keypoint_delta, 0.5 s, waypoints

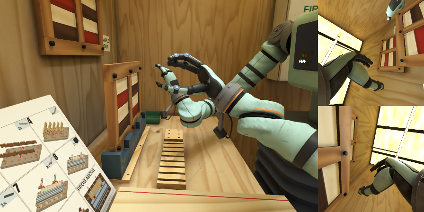R -5 66 767, -56 -20 80, -2 -97 -26, 38, tips 13 5 105, 13 75 106, 5 36 62. L 27 38 446, -99 -12 4, -12 70 -70, 60, tips 13 -3 105, 18 -75 106, 3 -75 106. Base. Camera 353, 0 24 97, 100 1 0

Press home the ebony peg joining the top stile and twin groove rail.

R543498542501502502502494501t500498500i500501500m500500500 L500500501499501500499500499t500500500i500500500m500500500 B501500500
